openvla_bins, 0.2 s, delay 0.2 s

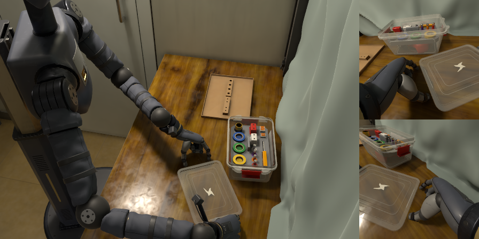R 140 343 1207, -9 29 95, 96 -21 16, 52, tips 15 0 124, 15 94 125, 5 40 64, -9 38 59, -21 37 54. L 66 156 1393, 16 94 31, -96 22 -17, 52, tips 15 0 124, 15 -94 125, 5 -40 64, -9 -38 59, -21 -38 54. Base. Camera 1123, -4 -70 -72

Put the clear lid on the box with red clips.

127 125 130 128 128 128 140 128 128 128 128 128 128 128 128 128 128 128 128 128 128 128 129 131 125 128 128 128 141 128 128 128 128 128 128 128 128 128 128 128 128 128 128 128 128 128 128
